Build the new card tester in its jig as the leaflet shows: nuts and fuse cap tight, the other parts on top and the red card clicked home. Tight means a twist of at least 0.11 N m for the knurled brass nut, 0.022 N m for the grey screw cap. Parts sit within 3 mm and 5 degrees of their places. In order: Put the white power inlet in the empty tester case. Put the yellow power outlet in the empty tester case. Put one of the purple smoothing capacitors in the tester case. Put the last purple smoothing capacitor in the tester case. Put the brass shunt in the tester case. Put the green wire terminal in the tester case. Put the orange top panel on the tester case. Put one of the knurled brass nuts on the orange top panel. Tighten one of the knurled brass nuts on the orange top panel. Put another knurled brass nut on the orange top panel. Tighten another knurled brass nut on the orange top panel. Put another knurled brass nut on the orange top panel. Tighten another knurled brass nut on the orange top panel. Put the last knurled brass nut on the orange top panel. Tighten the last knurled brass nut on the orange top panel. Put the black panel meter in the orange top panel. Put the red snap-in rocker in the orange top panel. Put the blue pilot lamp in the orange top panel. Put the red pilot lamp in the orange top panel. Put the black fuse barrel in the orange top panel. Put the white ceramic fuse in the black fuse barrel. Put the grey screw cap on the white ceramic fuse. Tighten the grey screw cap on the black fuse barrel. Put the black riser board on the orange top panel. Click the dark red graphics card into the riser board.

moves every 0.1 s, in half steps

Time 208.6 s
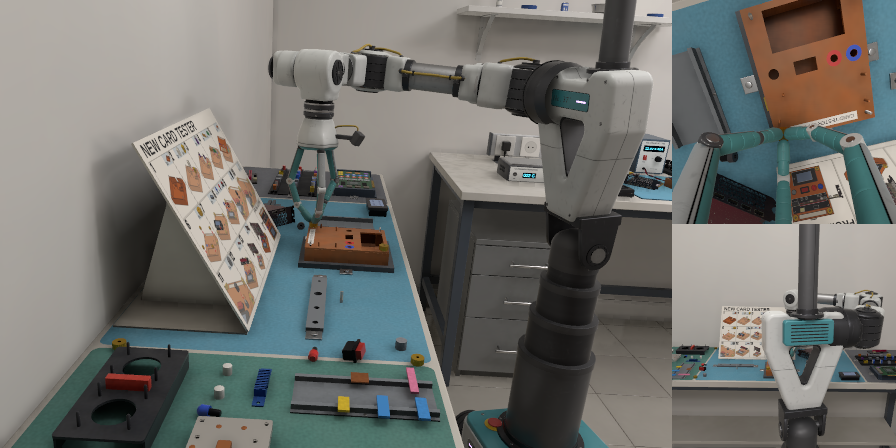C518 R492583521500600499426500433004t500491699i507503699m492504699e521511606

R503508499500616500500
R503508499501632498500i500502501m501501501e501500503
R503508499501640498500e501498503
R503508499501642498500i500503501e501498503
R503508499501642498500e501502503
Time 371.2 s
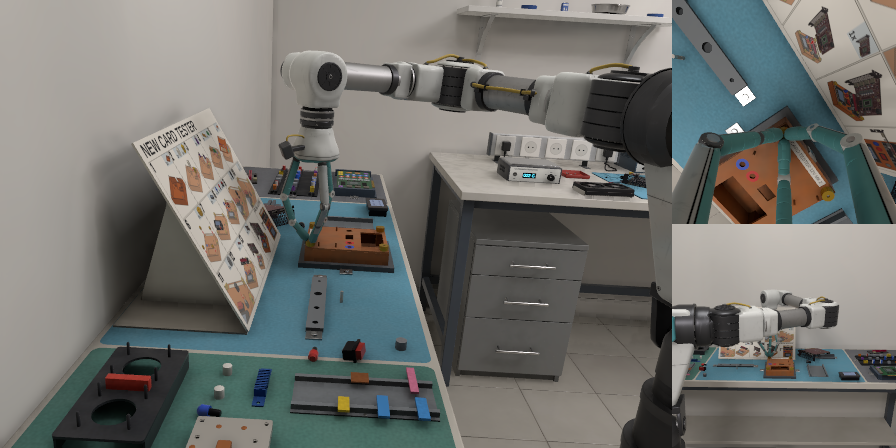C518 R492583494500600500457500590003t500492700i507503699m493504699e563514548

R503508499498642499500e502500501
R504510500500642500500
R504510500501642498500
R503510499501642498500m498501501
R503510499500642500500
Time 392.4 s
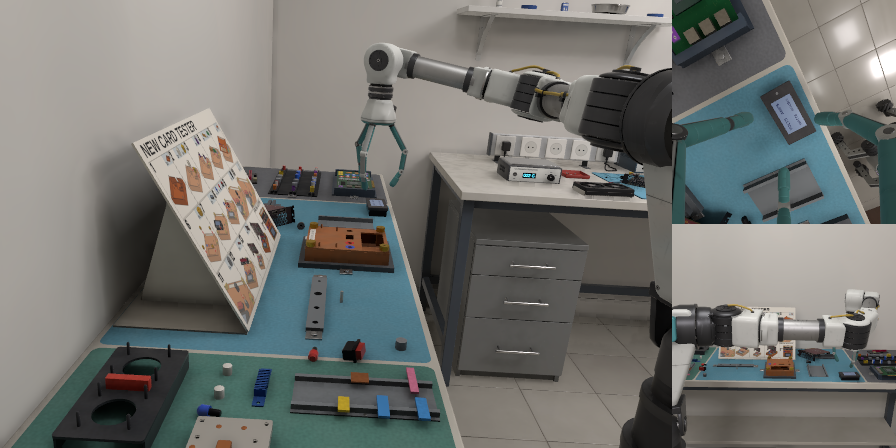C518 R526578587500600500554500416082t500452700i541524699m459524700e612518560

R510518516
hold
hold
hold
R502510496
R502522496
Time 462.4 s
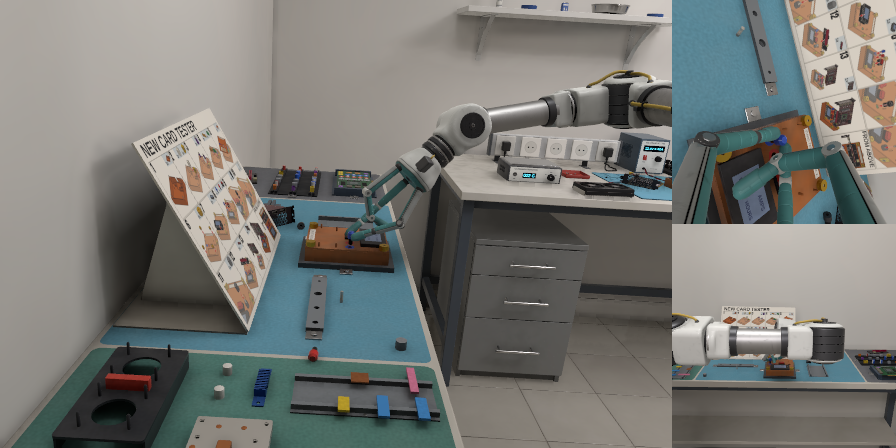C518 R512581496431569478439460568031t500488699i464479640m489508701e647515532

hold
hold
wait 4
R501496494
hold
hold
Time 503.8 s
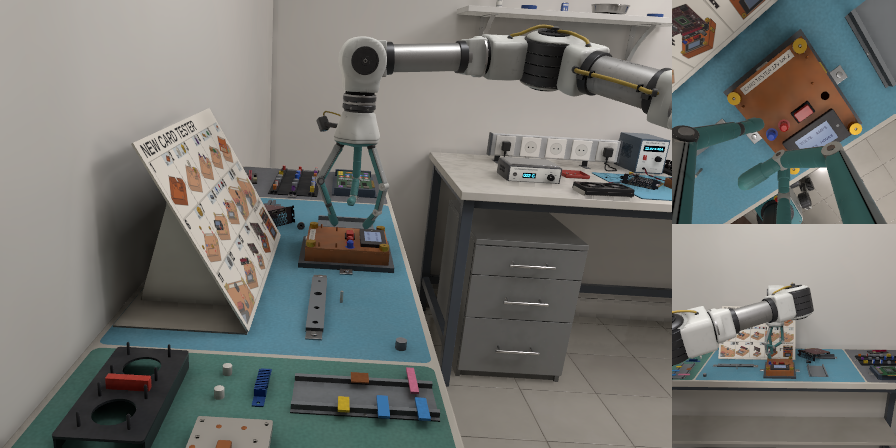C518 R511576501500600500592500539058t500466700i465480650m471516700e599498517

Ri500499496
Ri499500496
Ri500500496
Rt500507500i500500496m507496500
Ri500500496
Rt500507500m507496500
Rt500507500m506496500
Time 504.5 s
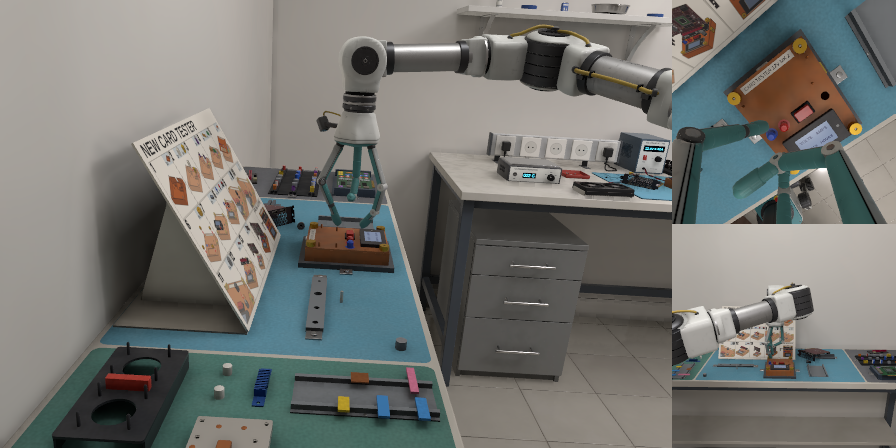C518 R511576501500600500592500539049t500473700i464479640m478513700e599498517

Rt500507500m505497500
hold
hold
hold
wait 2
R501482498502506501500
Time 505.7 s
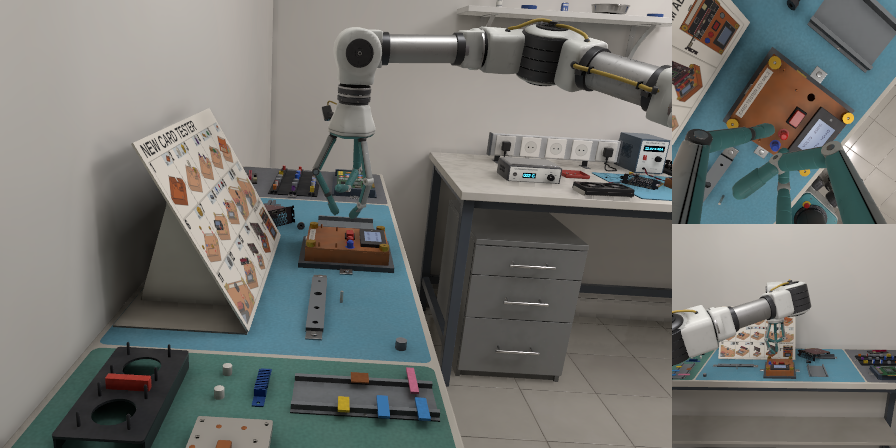C518 R508573504500600506599499510041t500480700i464479640m483510700e597496515

R468512535527612514500
R465514536529618518500e455492465
R464516538528618524500e455494465
R464516538530618529500e458496464
R465516536529618535500e458500464
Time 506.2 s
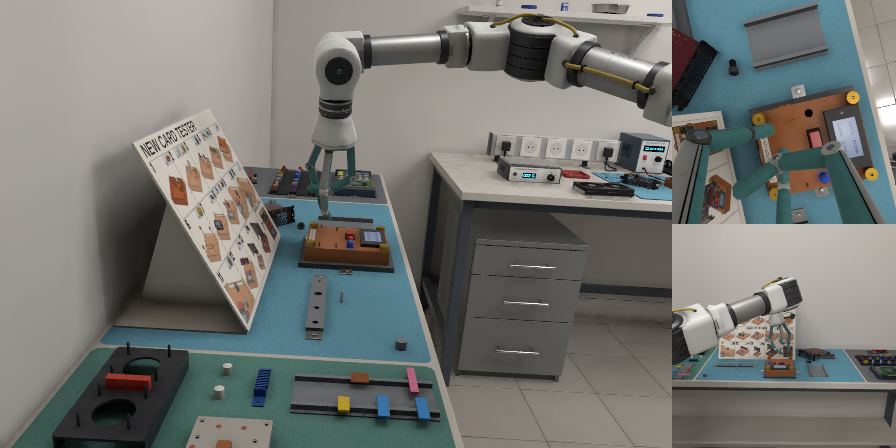C518 R500577515501596528566520428041t500480700i464479640m483510700e588494509

R465516536530616538500
R465514536529614544500
R467516537530612547500
R464516538530610554500
R464518538529608556500
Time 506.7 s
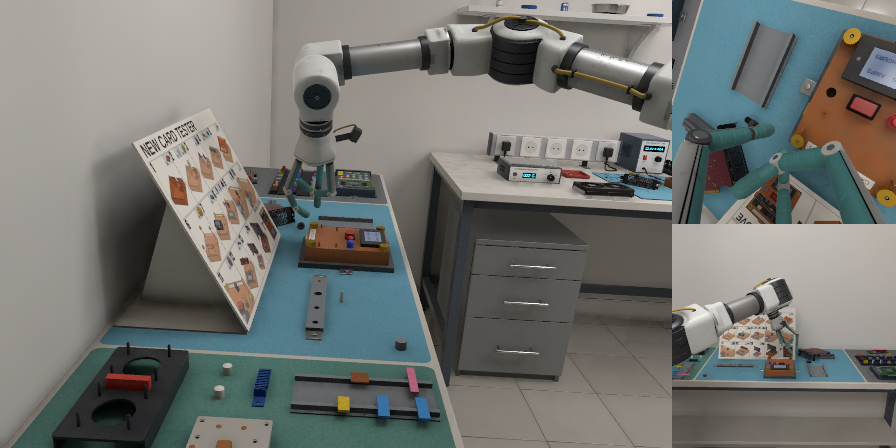C518 R492580525502588547482547413041t500480700i464479640m483510700e579495501

R464518538529604560500
R468518535528598562500e460540461
R472516533528584560500e466540466
R477516526522568552500e469542473
R485522517516548538500
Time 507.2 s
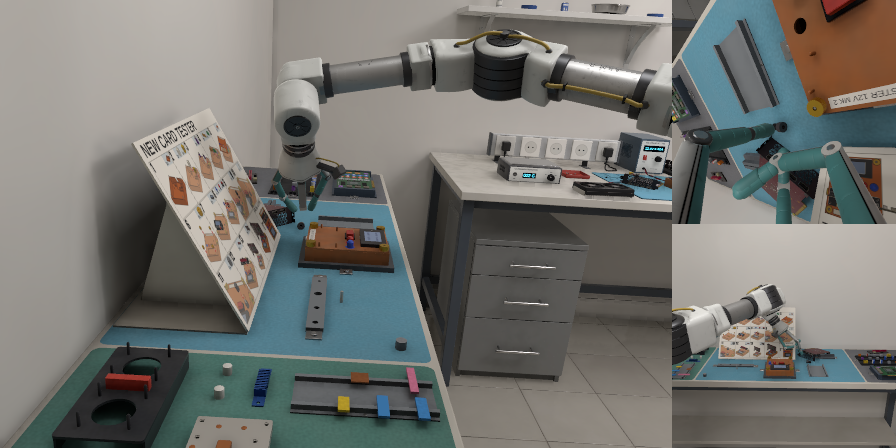C518 R485584534502578562419538456041t500480700i464479640m483510700e571502493

R491528509509530525500
R498522504
R502510501503506506500
hold
R502498496
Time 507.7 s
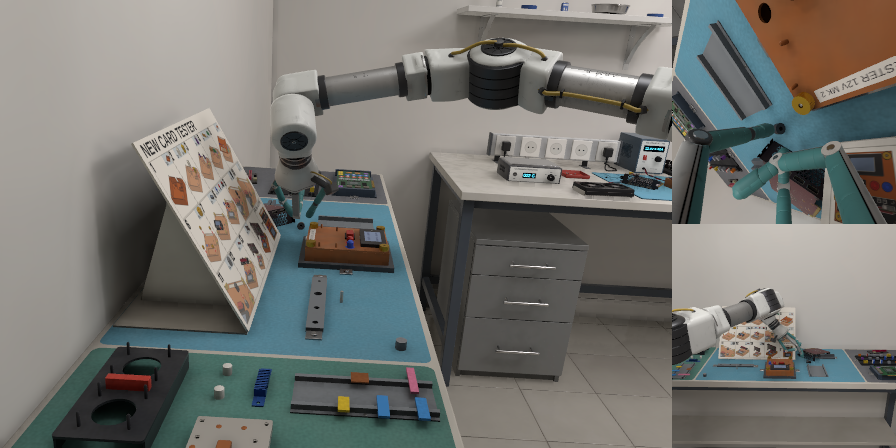C518 R484588535502576564412532465041t500480700i464479640m483510700e569505491

hold
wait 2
R503506504
R502516513
R502526522
R502528526
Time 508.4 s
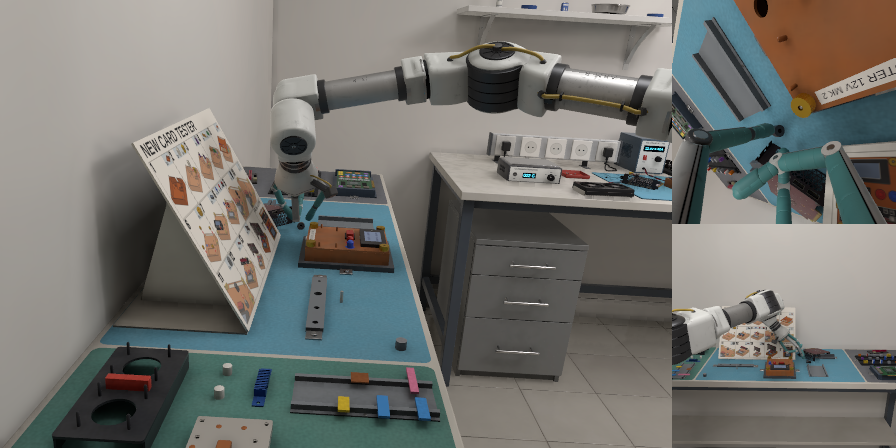C518 R484590537502576564412532465041t500480700i464479640m483510700e569507491

R503526524
R505524521
R503518515
R503512511
hold
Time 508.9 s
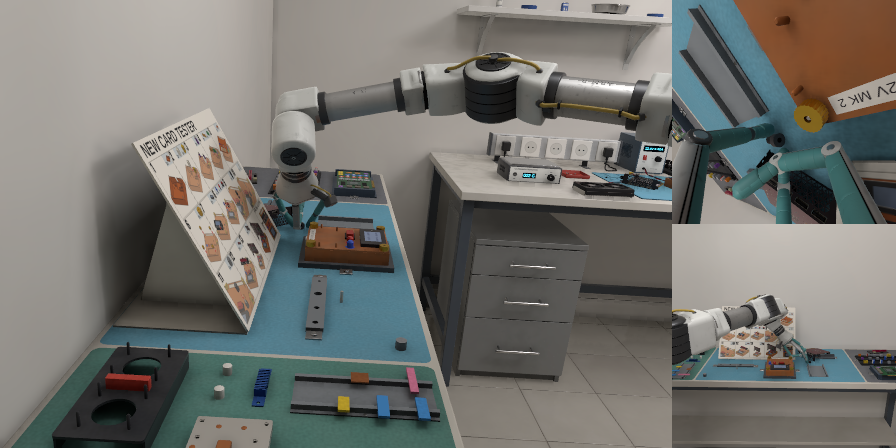C518 R484596542502576564412532465041t500480700i464479640m483510700e568511491

hold
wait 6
R504496497t500503501m502499501
hold
Rt500503500
Rt500504499m504498500
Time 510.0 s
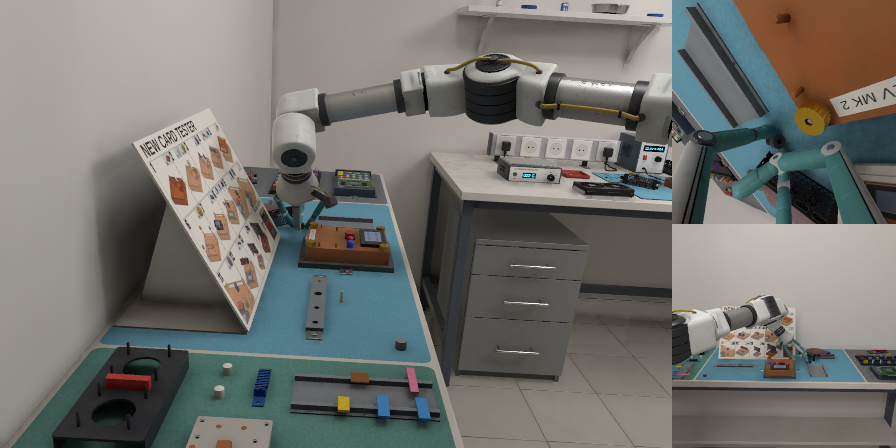C518 R485596542502576564412532465038t500483701i464479640m484509701e568511491

Rm504498499
Rm504498499
Rt500504499m505497498
Rt500505499
Rm504496499
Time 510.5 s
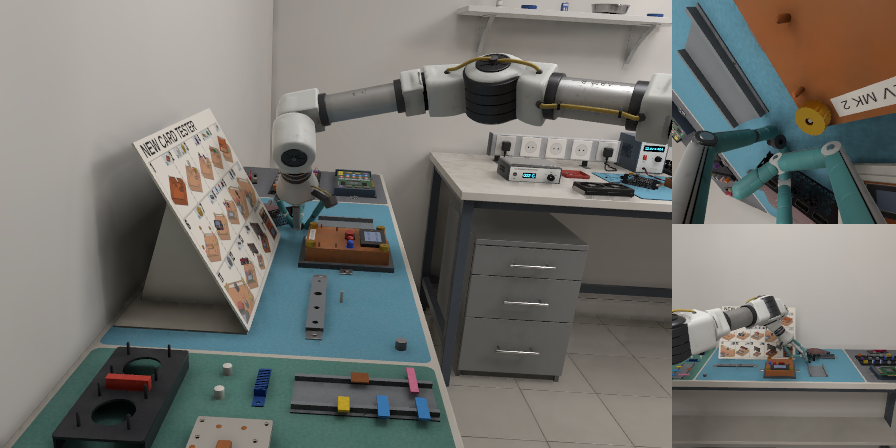C518 R485596542502576565412532465034t500486700i464479640m487509700e568511491

Rm503495499
hold
hold
R504492497
R504486497
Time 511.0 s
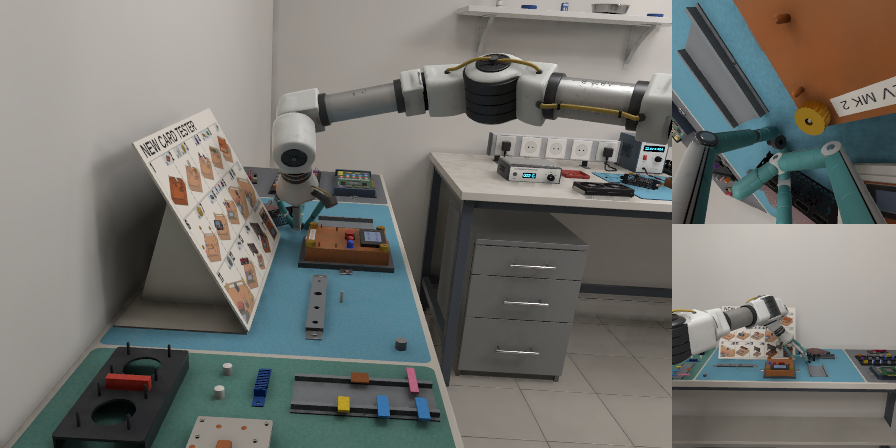C518 R485596542502576564412532465034t500487700i464479640m486508701e568511491

R504478497
R504474497
R502476496
R501480498
hold
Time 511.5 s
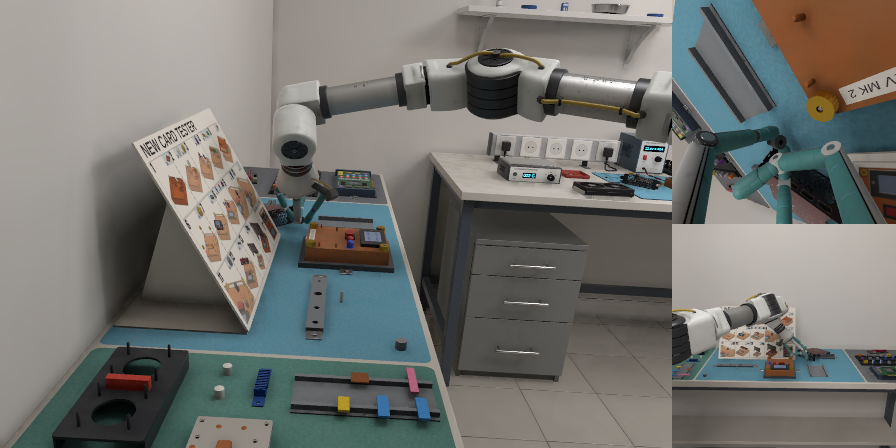C518 R485592542502576564412532465034t500487700i464479640m486509701e569509492

hold
R504494497
hold
hold
R504488497
R504478497
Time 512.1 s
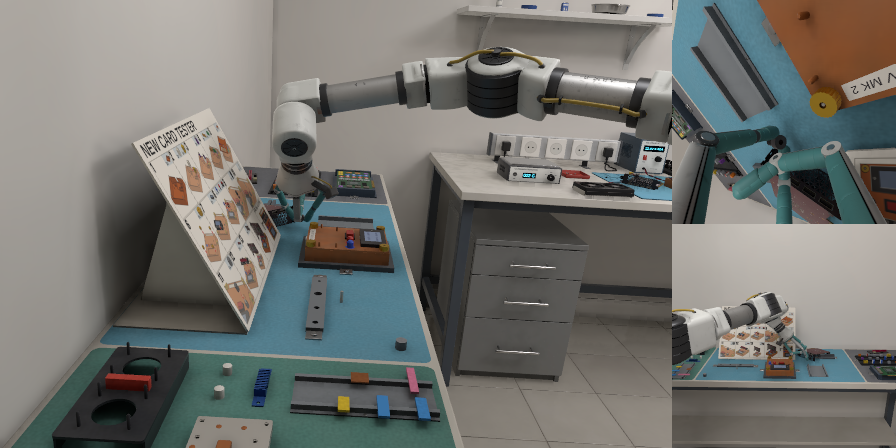C518 R485591542502576564412532465034t500487700i464479640m486509701e569509492

R504458497
R504442497499498497500
R505426494499492493500
R509420491498484483500
R517430484497470467500
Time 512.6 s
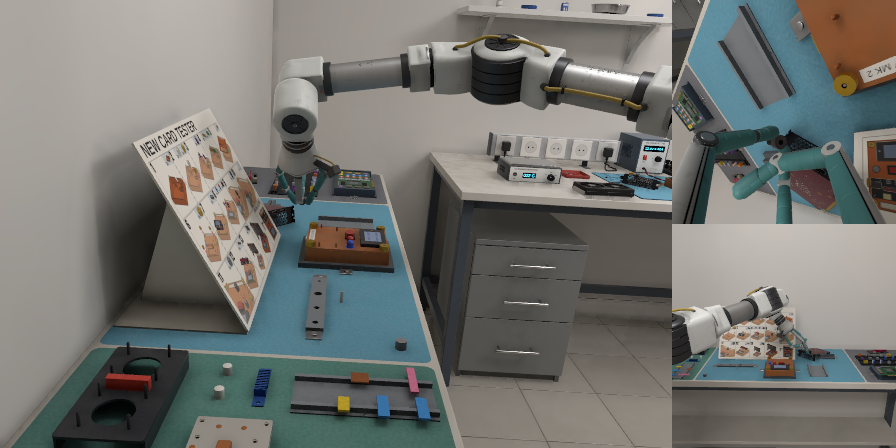C518 R485580542503577564415535461034t500487700i464479640m486509701e571502493

R523444478495454450500
R528466472492436433500
R535480468490424420500
R538490466486418414500
R541494465483416412500
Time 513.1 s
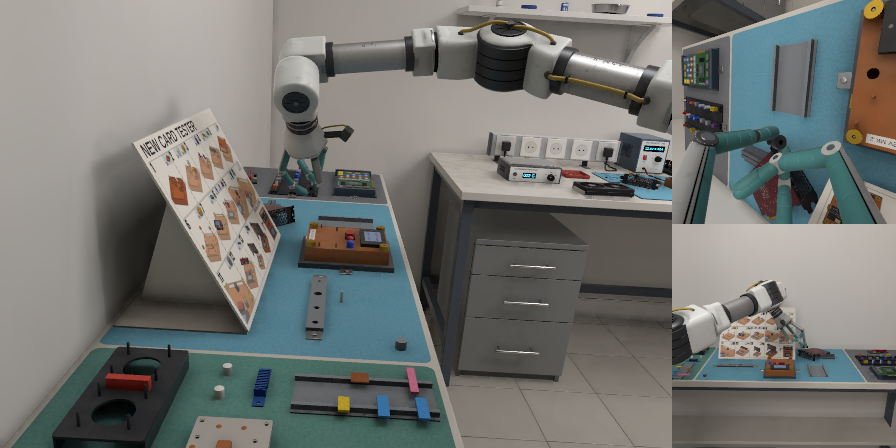C518 R491573536511577562465562430034t500487700i464479640m486509701e572497493

R541496465479414410500
R541498465476414411500
R539498464472412411500
R539498464468414414500
R541496465466414414500e496496491
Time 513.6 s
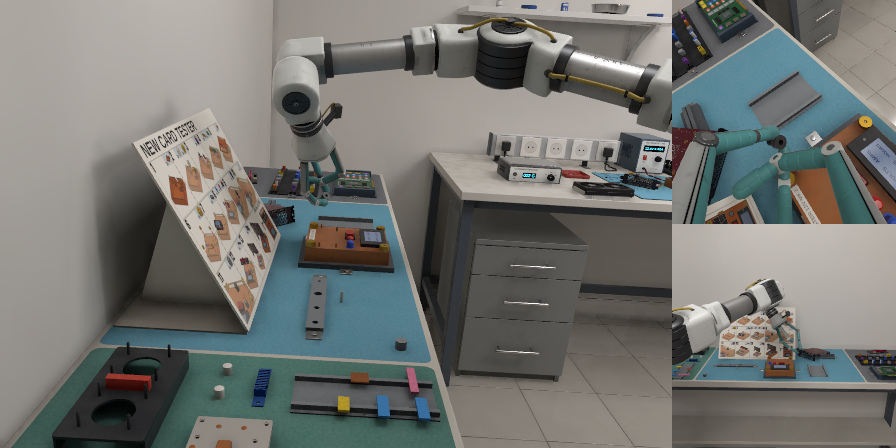C518 R500573529523577559552542425034t500487700i464479640m486509701e571497492

R541496465465414416500
R540496467464414418500
R537500468462418422500
R533514472464430434500
R527528478470444446500
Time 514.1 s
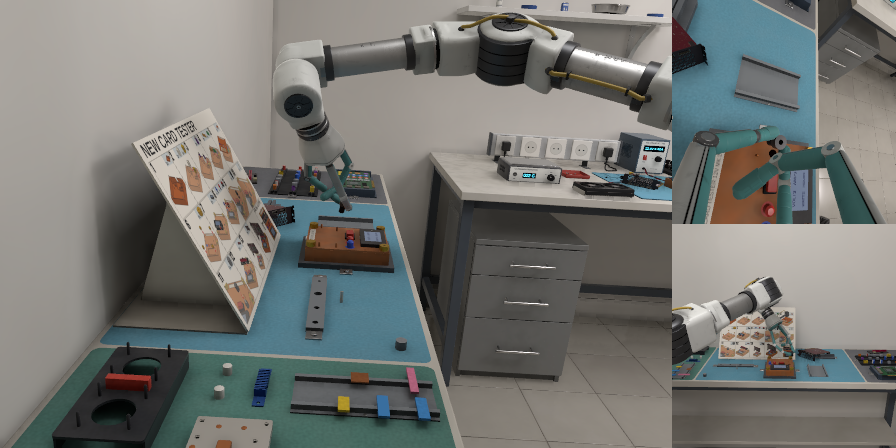C518 R509573522533576556593481470034t500487700i464479640m486509701e571495492

R520538483480464465500
R513536489489478478500
R506524492
R505510496497496496500
hold
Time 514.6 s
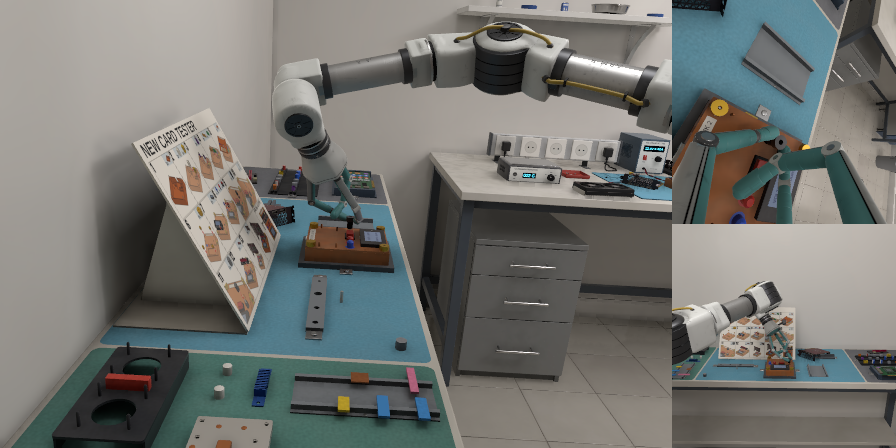C518 R511580520537575555592463489034t500487700i464479640m486509701e570499491

hold
hold
R501500498
R501504498501500498500
R501506498
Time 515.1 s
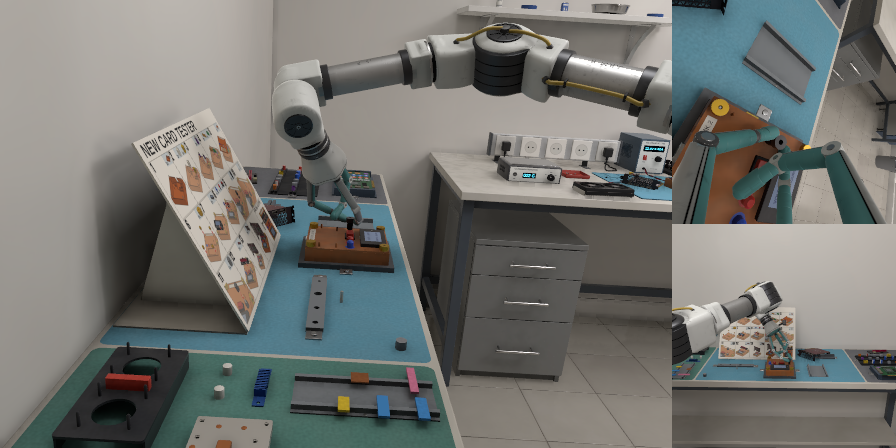C518 R511581520537575554592463489034t500487700i464479640m486509701e570499491

R503504499
R504502497
R505500498
R504502497
hold
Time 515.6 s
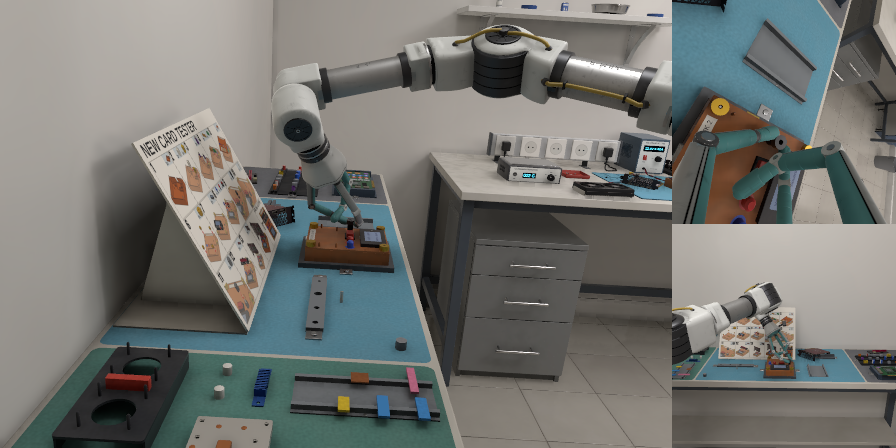C518 R511582520537575554592462489034t500487700i464479640m486509701e570500491

R501502498
R502502496
hold
hold
hold
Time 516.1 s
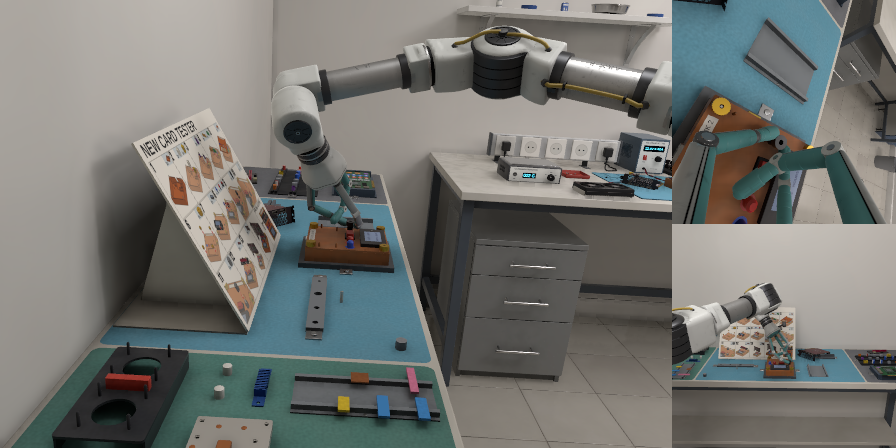C518 R511583520537575554592462489034t500487700i464479640m486508701e570501491

Rt500498499m497502500
hold
hold
Rt500496501m499500500
Rt500496501
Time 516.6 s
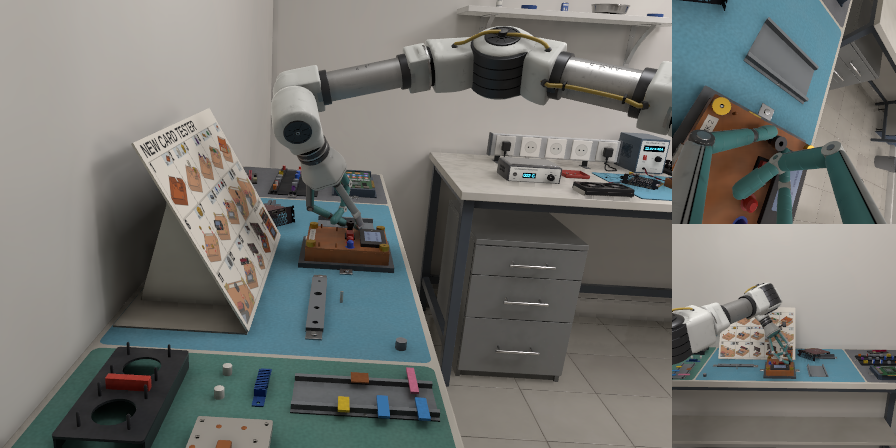C518 R511583520537575554592462489038t500484699i464479640m483510701e570501491

Rt500496500m500500499
Rt500498500m499500499
Rm499500499
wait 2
R500488496
R499480493
R496474491
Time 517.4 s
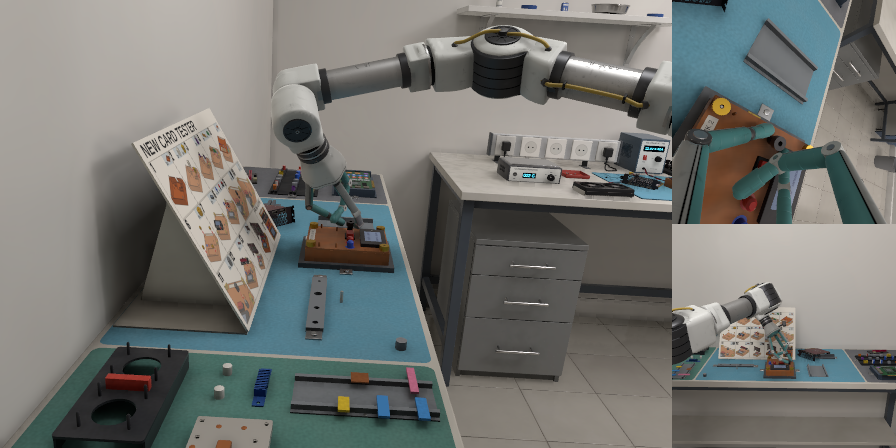C518 R511582520537575554592462489041t500480700i464479640m483510700e570500491

R498474490
R499480493
hold
R502494496
hold
hold
